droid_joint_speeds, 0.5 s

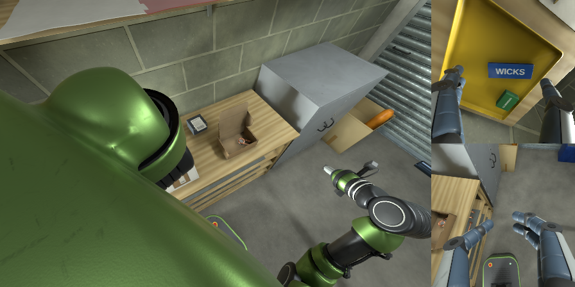R joints -6 8 139 37 -101 104, 529 -118 410, 64 0 -77, 0 -100 0, 32, tips 0 -25 145, 12 24 146, -12 24 147. L joints 89 31 53 -39 -92 -78, 20 770 78, 1 0 -100, -99 -17 -1, 126, tips 0 75 145, 12 -74 147, -12 -74 147. Torso joints 758. Base. Head 46 57. Camera 80 52 930, 38 39 -84, 72 -70 0

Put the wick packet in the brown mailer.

[0.00, 0.00, 0.00, 0.00, 0.00, 0.00, 0.75, 0.000, 0.000, 0.000, 0.000, 0.000, 0.000, 0.000, 0.000, 0.000, 0.02, 0.04, -0.09, 0.00, 0.03, 0.04, 0.00, 0.000, 0.000, 0.000, 0.000, 0.000, 0.000, 0.000, 0.000, 0.000, 0.000, 0.000, 0.000, 0.000, 0.00, 0.00]
